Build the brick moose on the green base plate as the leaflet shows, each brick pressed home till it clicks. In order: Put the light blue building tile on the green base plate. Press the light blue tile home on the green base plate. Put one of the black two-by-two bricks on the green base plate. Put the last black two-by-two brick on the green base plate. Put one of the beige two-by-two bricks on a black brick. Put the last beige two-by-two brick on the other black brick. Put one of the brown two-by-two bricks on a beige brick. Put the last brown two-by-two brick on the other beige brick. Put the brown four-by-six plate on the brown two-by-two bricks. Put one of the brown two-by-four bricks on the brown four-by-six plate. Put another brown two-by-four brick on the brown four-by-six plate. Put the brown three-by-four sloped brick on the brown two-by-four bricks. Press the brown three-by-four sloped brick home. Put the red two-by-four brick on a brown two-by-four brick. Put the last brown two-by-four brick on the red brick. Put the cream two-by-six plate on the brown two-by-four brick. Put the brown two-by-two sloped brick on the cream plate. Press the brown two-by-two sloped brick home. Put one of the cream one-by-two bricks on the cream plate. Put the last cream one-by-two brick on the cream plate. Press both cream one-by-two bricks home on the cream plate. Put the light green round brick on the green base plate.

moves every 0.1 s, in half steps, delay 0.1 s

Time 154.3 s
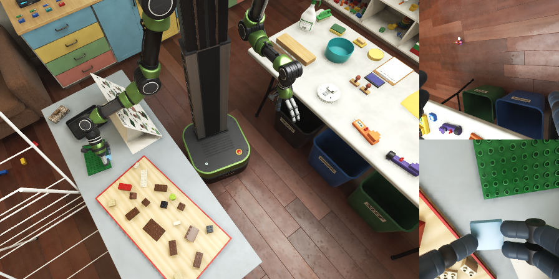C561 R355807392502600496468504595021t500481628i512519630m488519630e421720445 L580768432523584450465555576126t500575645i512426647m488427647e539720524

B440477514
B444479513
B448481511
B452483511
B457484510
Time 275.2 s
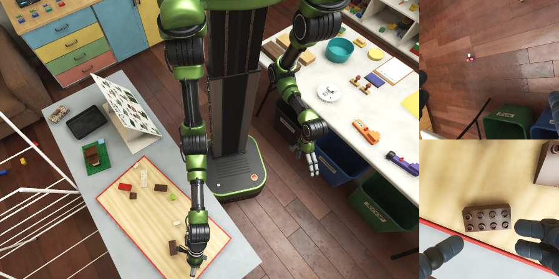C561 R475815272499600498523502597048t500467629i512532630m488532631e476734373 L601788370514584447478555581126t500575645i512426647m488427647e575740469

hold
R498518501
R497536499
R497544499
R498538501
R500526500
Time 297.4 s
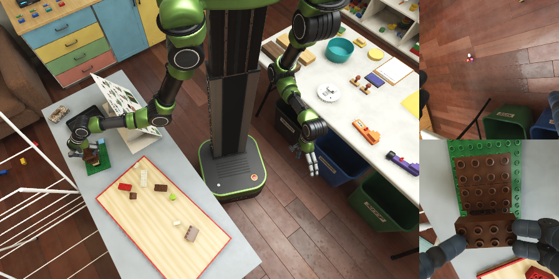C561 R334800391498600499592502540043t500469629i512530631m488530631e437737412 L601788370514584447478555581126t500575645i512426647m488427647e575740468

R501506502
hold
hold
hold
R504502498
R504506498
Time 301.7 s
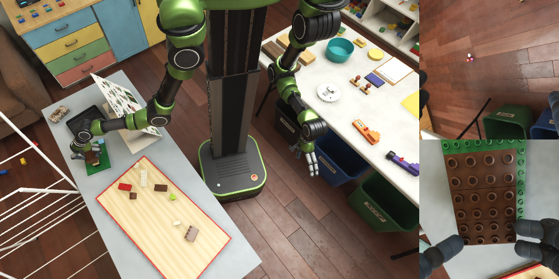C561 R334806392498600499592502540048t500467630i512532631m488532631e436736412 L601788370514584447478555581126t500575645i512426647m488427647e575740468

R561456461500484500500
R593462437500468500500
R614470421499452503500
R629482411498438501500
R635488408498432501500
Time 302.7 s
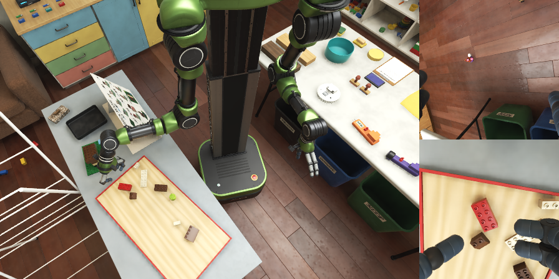C561 R375797363497600496547504588048t500467630i512532631m488532631e465744413 L601788370514584447478555581126t500575645i512426647m488427647e575740468

R635506408497422499500
R634506406496422497500
R632508407496424497500
R632510407496424497500
R632514407496424497500
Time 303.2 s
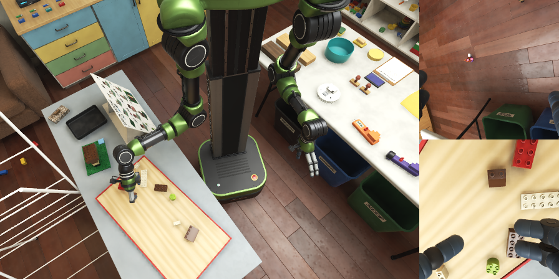C561 R406798341500600494487506599048t500467630i512532631m488532631e471745415 L601788370514584447478555581126t500575645i512426647m488427647e575740468

R634516406495424496500
R634518406495424496500
R632520407495424496500
R632524407495426496500
R630528408498430496500
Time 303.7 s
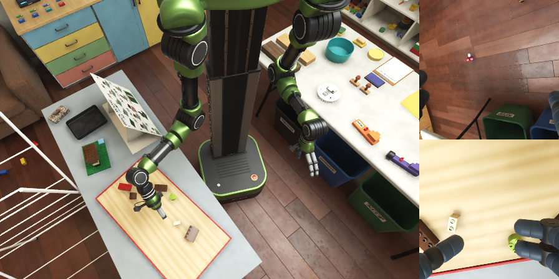C561 R434802322505600494437508577048t500467630i512532631m488532631e469744411 L601788370514584447478555581126t500575645i512426647m488427647e575740468

R629534411498434496500
R618540419498444496500
R603546430498456496500
R575548449498474496500
R548544468
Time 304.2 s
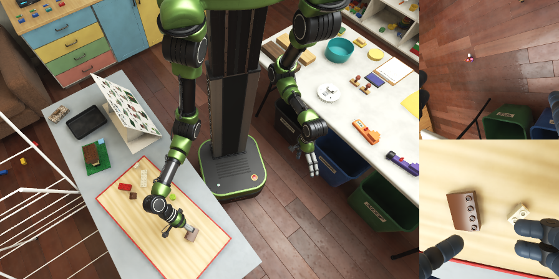C561 R459810304508600496411509544048t500467630i512532631m488532631e466742396 L601788370514584447478555581126t500575645i512426647m488427647e575740468

R524532485
hold
hold
hold
hold
R501518502t500508500i500492500m500492500
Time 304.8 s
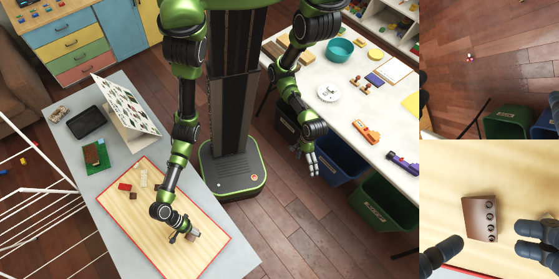C561 R463816301509599496410510542048t500467630i512532631m488532631e466741391 L601788370514584447478555581126t500575645i512426647m488427647e575740468

R501536502t500512500i500488500m500488500
R501544502t500512500i500488500m500488500
R501536502t500509500i500492500m500492500
R501526502t500506497i500495498m500496498
R501516502t500503500i500497500m500497500
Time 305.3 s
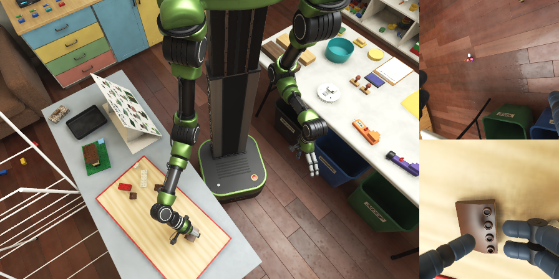C561 R463821301509599496410510542026t500478630i512521631m488521631e466740389 L601788370514584447478555581126t500575645i512426647m488427647e575740468

R501508502t500505497i500496498m500496498
R501502502t500512493i500491496m500491496
Rt500501500i500499500m500499500
Rt500506498i500494499m500495499
Rt500494505i500503503m500502503
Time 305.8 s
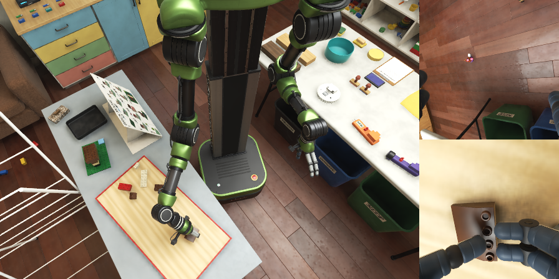C561 R463824301509599496410510542006t500489625i512513628m488513628e465740388 L601788370514584447478555581126t500575645i512426647m488427647e575740468

hold
Rt500501503i500497502m500497502
Rt500503501
Rt500505500i500495500m500495500
Rt500505500i500494499m500495500
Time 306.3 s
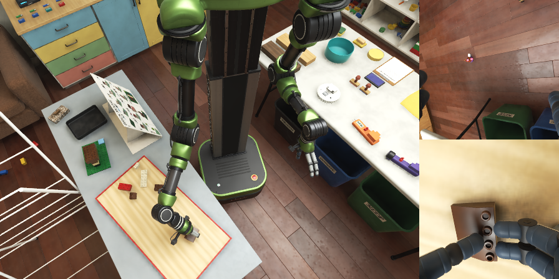C561 R463824301509599496410510542007t500488629i512512631m488512631e465740388 L601788370514584447478555581126t500575645i512426647m488427647e575740468

Rt500505500i500494499m500495500
Rt500499500i500500499m500495500
Rt500502498i500498498m500498498
Rt500504497i500498498
Rt500506497i500497499m500498498
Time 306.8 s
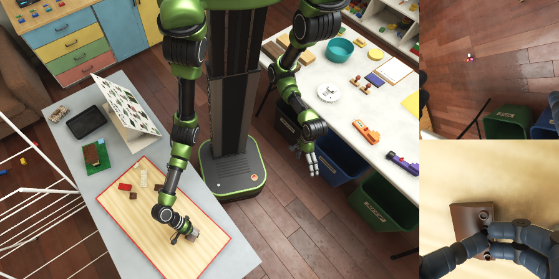C561 R463824301509599496410510542000t500490629i512508630m488507631e465740388 L601788370514584447478555581126t500575645i512426647m488427647e575740468

Ri500496499m500497498
Rt500506497i500495498m500496498
hold
R499496503t500507496i500494497m500495498
R499488503
R497472504
R487448509500504500500t500509494i500493496m500494497
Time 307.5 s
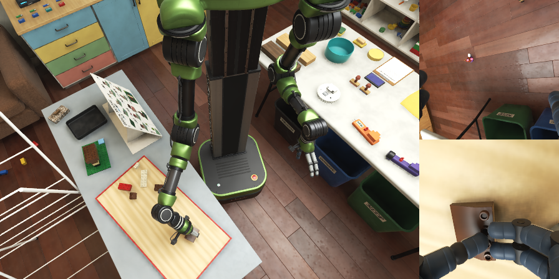C561 R463824301509599496410510542000t500491629i512508630m488507630e465740388 L601788370514584447478555581126t500575645i512426647m488427647e575740468

R470428520500508500500
R439420539500520500500
R411424558500532500500t500510493i500492495m500493496
R389438572500542500500t500511493i500491495
R378452578500548500500
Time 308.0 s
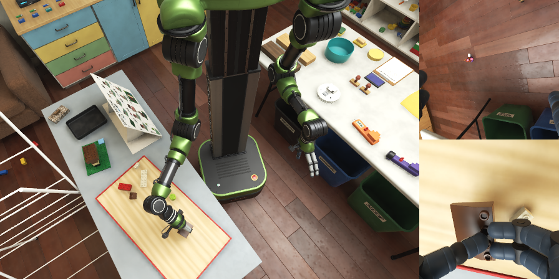C561 R455810306509599494414511550000t500491629i512507630m488507630e466742397 L601788370514584447478555581126t500575645i512426647m488427647e575740468

R372466579500552500500t500512492m500492496
R370478580500554500500i500490494
R370490580501556502500t500513491m500492495
R373500581501554502500
R385512574501546502500
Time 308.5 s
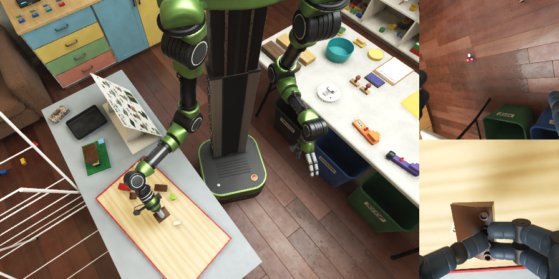C561 R431803321507599491435512575000t500491630i512507630m488507630e467744408 L601788370514584447478555581126t500575645i512426647m488427647e575740468

R400522564501538502500
R427530546501524502500
R452532530501514502500i500489493m500491495
R476524515
Rt500510493i500492495m500494497
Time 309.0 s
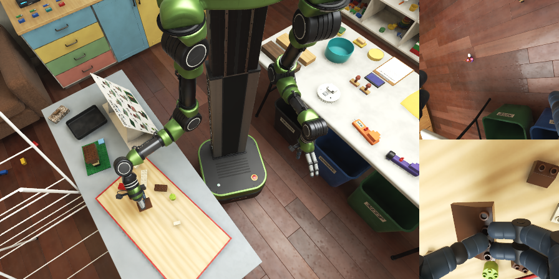C561 R409807334505599490459511591000t500491629i512507630m488507630e465744410 L601788370514584447478555581126t500575645i512426647m488427647e575740468

hold
hold
Rm500495498
hold
B496498500
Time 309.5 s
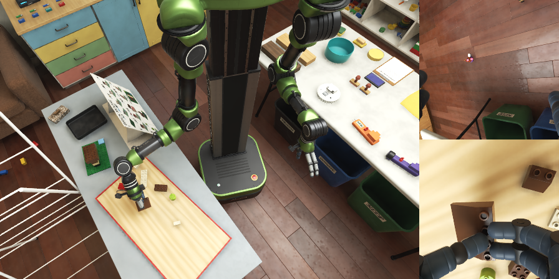C561 R407810335504599490460511591000t500491629i512507630m488507631e465744410 L601788370514584447478555581126t500575645i512426647m488427647e575740468

B486494500
B471488500
B458482500
B449478499
B448477499
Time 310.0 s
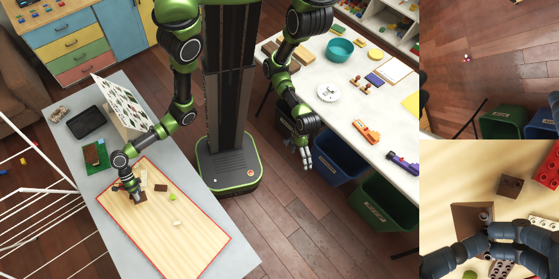C561 R400809346503599490460510591000t500491629i512507630m488507631e459744419 L593788381514584447478554581126t500575645i512426647m488427647e568740478

R496500502 B452479499
B463484500
B477490500
hold
hold
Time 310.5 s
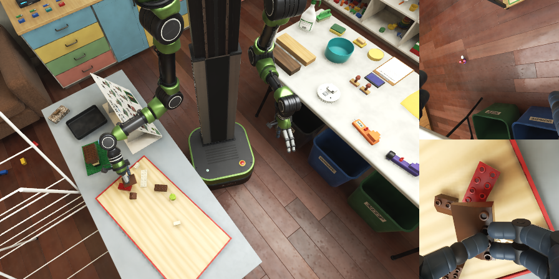C561 R386809365504599489461511591000t500491629i512507630m488507631e445744438 L579787400514583446479555580126t500575645i512426647m488427647e555740496

hold
hold
hold
hold
hold
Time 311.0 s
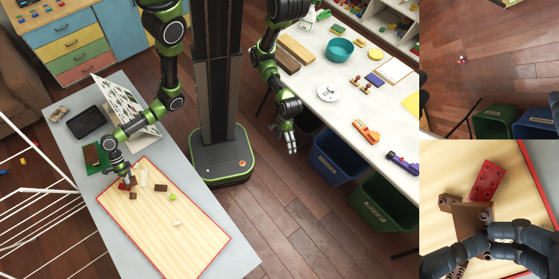C561 R387809363504599490461511591000t500491629i512507630m488507631e445744438 L581788398514584447479555581126t500575645i512426647m488427647e555740496

hold
hold
hold
Ri500491494
hold
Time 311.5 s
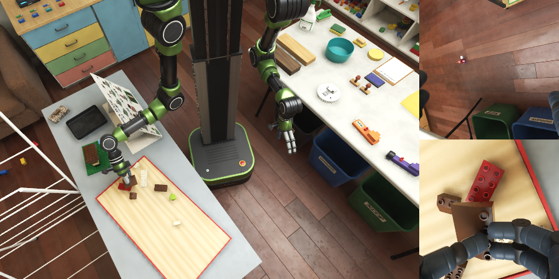C561 R387810363504599490461511591000t500491629i512507630m488507631e445744438 L581788398514584447479555581126t500575645i512426647m488427647e555740497

R499496503
R490474510
R475444518
R444424536
R416422551
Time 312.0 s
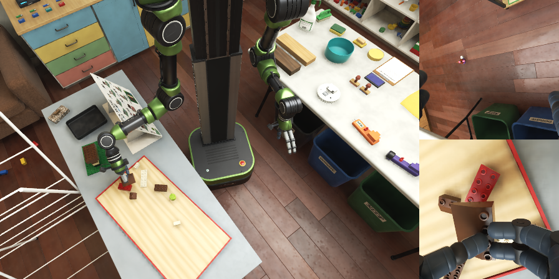C561 R384804365504599490461511591000t500491629i512507630m488507631e445744438 L580788398514584447479555581126t500575645i512426647m488427647e555740496

R392436569t500511492i500490493
R379450575t500512491i500489492m500494497
R372464579t500513490i500488492m500493497
R372474579
R372486579
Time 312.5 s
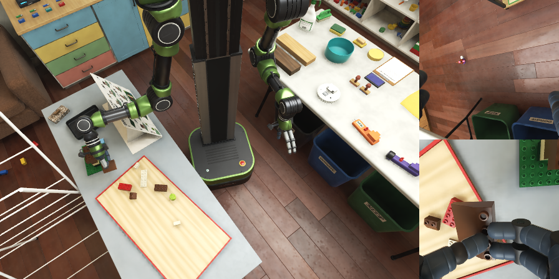C561 R364793378504599489461511591000t500491629i512507630m488507631e433742436 L580788398514584447479555581126t500575645i512426647m488427647e555740496

R375496580
R384506575
R399516565502498499500
R426526548
R452530532
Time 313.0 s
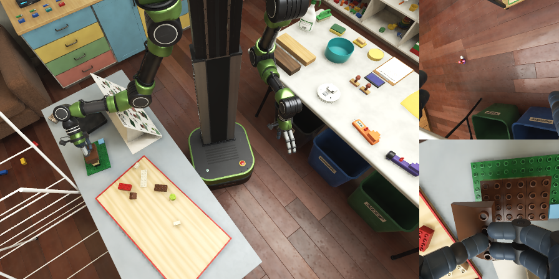C561 R338793393505599490460511591000t500491629i512507630m488507631e412734435 L580788398514584447479555581126t500575645i512426647m488427647e555740496

R475530518501500502500
R490522507
R499516503
R501512502
R503510501
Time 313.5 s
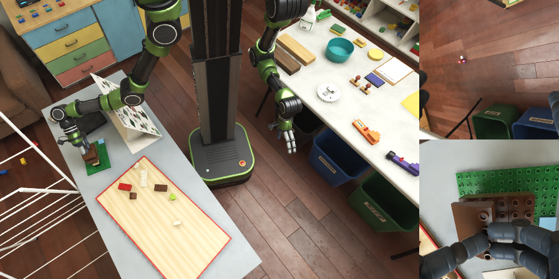C561 R331799397505599490460511591000t500491629i512507630m488507631e405730436 L580788398514584447479555581126t500575645i512426647m488427647e554740496

R501506502
hold
hold
R503500501
hold
hold
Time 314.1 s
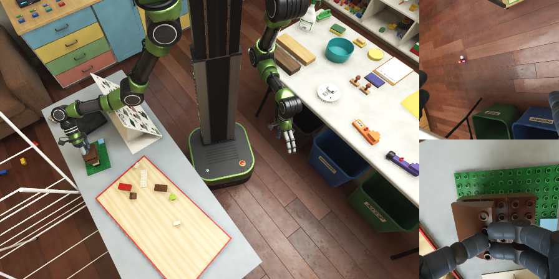C561 R331801398505599490460511591000t500491629i512507630m488507631e405730436 L580788398514584447479555581126t500575645i512426647m488427647e555740496

hold
hold
hold
R503496501
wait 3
R501498502495500498500
R500500504492500498500
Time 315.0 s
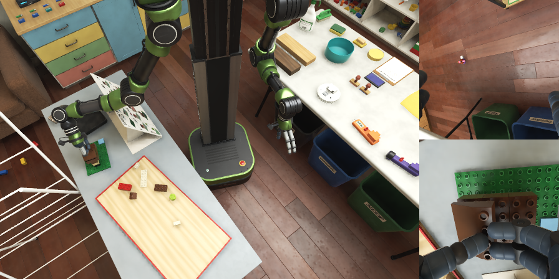C561 R331801397505599490460511591000t500491629i512507630m488507631e405730436 L580788398514584447479555581126t500575645i512426647m488427647e555740496

R500500504492500498500
R500498504495500498500
R501498502
hold
hold
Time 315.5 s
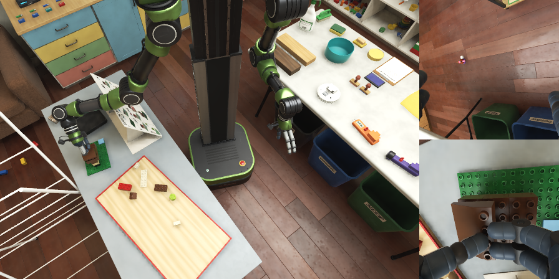C561 R331801398506599486460515590000t500491629i512507630m488507631e404730436 L580788398514584447479555581126t500575645i512426647m488427647e555740496

hold
R503502501
R503508501
R503512501
R501514502
R501514502
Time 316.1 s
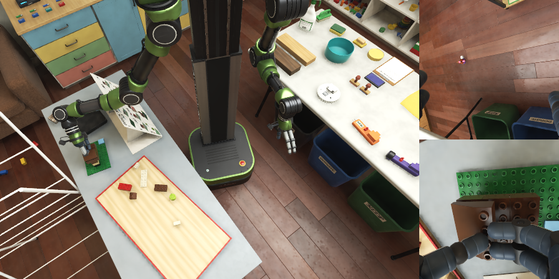C561 R331802398506599486460515590000t500491629i512507630m488507631e404730436 L580788398514584447479555581126t500575645i512426647m488427647e555740496

R503516501
R505518502t500514490i500488491m500494498
R505522502
R505522502
hold
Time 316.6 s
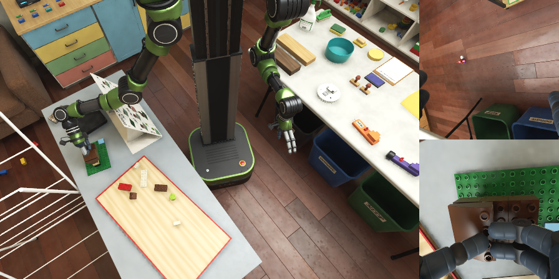C561 R331804398506599485460516590000t500491628i512508629m488508631e402729436 L581788398514584447479555581126t500575645i512426647m488427647e555740496

Rt500513492i500489495m500490494
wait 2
R504506500t500507496i500494497m500495497
R504494500t500499500i500499500m500499500
R504492498t500498500i500501500m500501500
Rt500497500i500503500m500503500
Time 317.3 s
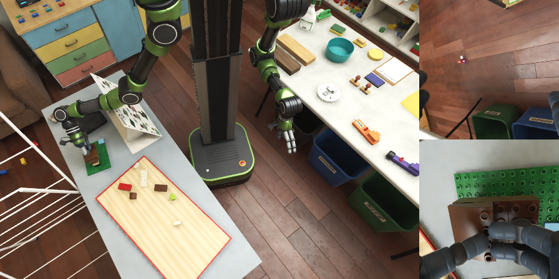C561 R331804398506599486460515590000t500491628i512508630m488508631e403729436 L580788398514584447479555581126t500575645i512426647m488427647e555740496

Rt500496500i500505500m500505500
Rt500492500i500509500m500510500
R504496503t500491501i500510501m500511500
Rm500508500
R504500498506500503500t500496501
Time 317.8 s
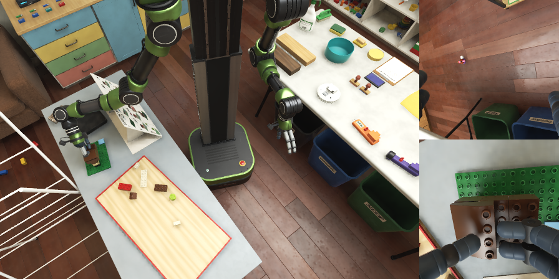C561 R331803397506599486460515590019t500482629i512517630m488518631e403729436 L580788398514584447479555581126t500575645i512426647m488427647e555740496

R505504488521500509500t500498501
R509506484530500514500
R509510486
R506512494t500499500
R503514501
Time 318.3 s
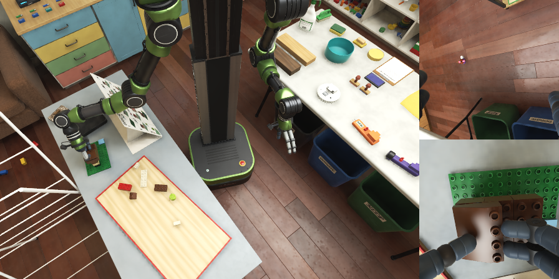C561 R332804395500600499460501591024t500479629i512520631m488520631e407731433 L580788398514584447479555581126t500575645i512426647m488427647e555740496

R502518504
R502522504
R502526504
R502530504t500499502
R502534504t500498502
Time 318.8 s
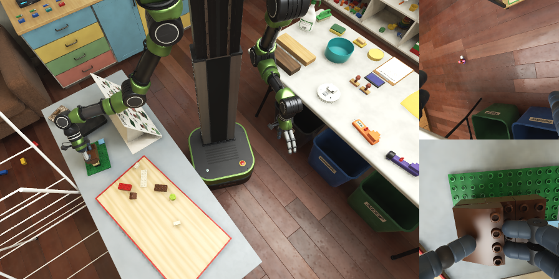C561 R332805395500600499459501591024t500479627i512521630m488521630e406731433 L581788398514584447478555581126t500575645i512426647m488427647e555740496

R503538505t500501501i500497499m500497499
R503538505t500502501
R504542507i500496499m500496499
R504544507t500503502
Ri500495499m500495499
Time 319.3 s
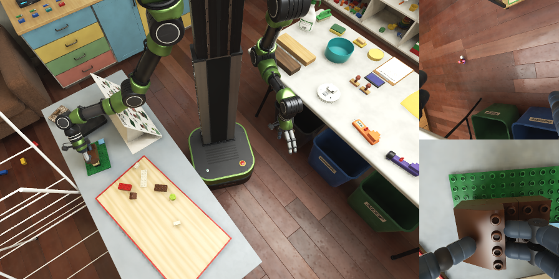C561 R332807395499600498459502591024t500479624i512521630m488521630e405730433 L581788399514584447478555581126t500575645i512426647m488427647e555740497

hold
Rt500504502i500494498
Rm500494498
Rt500505502i500493498
R504538507t500506502m500493498
R501526506
R498510505
R498494505t500507501i500492498m500492498
R498482505
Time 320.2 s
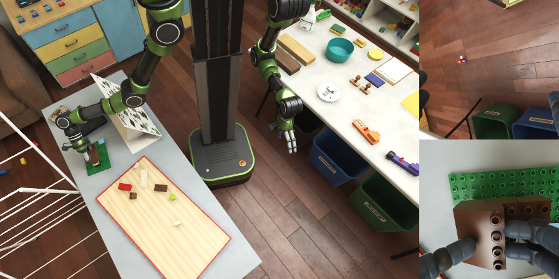C561 R332807395500600498460502591024t500479624i512521630m488520630e405730433 L581788399514584447478555581126t500575645i512426647m488427647e555740496

R500482504t500509498i500491496
Rt500507498i500492496m500492496
Rt500493505i500506502m500506502
hold
hold
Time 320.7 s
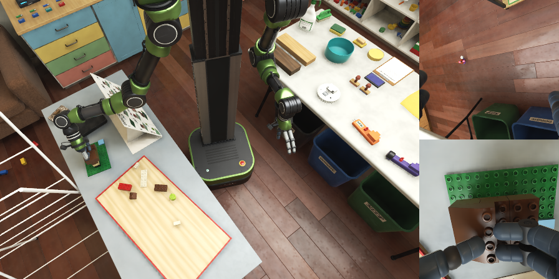C561 R332804396500600500460500592009t500487624i512513627m488513628e407731433 L580788398514584447479555581126t500575645i512426647m488427647e554740496

hold
hold
R501490502t500495500i500505500m500505500 L501500502
R501482502t500488501i500512501m500512501
R501476502t500489500
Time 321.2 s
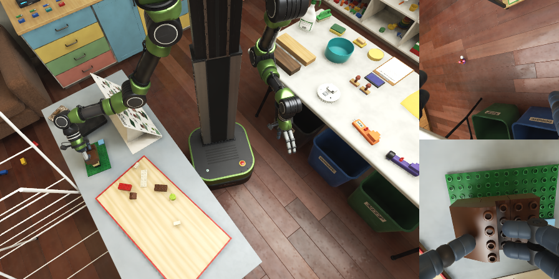C561 R332804395500600500460500591026t500478629i512521630m488521630e407731433 L580788398514584447479555581126t500575645i512426647m488427647e555740496

R506476499500498500500
R525466480500488500500t500497500i500503500m500503500
R552456457500472500500
R586460427500450500500
R611474410499430498500
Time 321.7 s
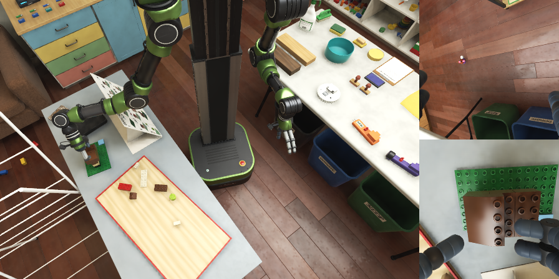C561 R335798393500600500454500589048t500467630i512532631m488532631e410733433 L580788398514584447479555581126t500575645i512426647m488427647e555740496

R626498397499418498500
R629514393498412496500
R627534394498414496500
R621548400498418496500
R607564412499430498500
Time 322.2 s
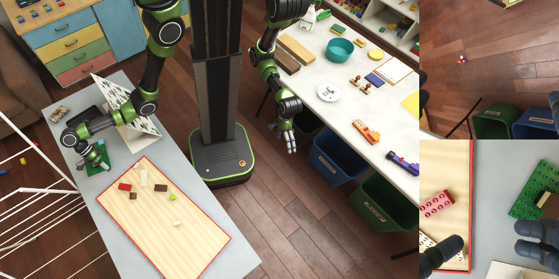C561 R357797374500600499417500556048t500467630i512532631m488532631e418735424 L580788398514584447479555581126t500575645i512426647m488427647e555740496

R589574428499446498500
R560574455499468498500
R534564475499484498500
R516540492
R506518499
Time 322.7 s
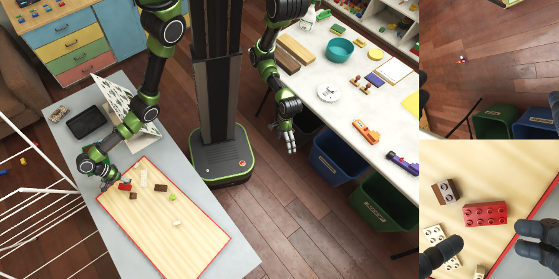C561 R377812357502600500401502516048t500467630i512532631m488532631e420733415 L580788398514584447479555581126t500575645i512426647m488427647e555740496

hold
hold
hold
hold
R501518502
